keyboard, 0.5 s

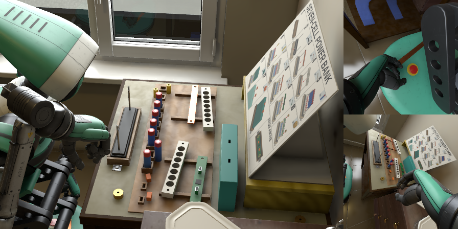R -167 692 743, 0 100 -1, 69 1 72, 18, tips 15 30 124, 24 63 125, 7 63 125, -10 40 66, -22 39 60. L -417 1426 1270, -59 64 -48, -80 -54 27, 13, tips 15 -32 125, 21 -81 126, 5 -40 110, -10 -40 66, -22 -40 59. Base. Camera 1714, 0 61 79, 100 0 0

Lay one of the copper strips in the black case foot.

R> x1 L> d11 w4 index 0 -1 0
